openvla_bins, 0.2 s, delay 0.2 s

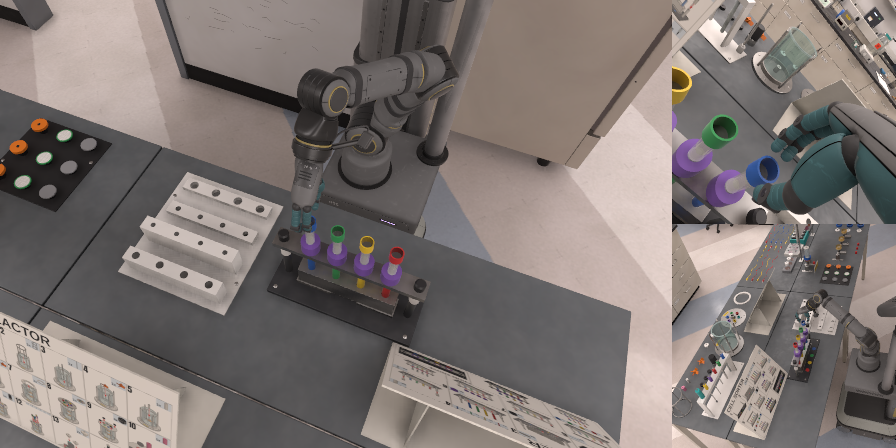R -46 -14 832, -1 51 86, -36 80 -48, 33, tips 12 16 105, 20 61 106, 6 62 105. Base. Camera 990, 2 -50 -86

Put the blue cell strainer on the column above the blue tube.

137 100 129 128 128 128 172 128 128 128 128 128 128 128 128 128 128 128 128
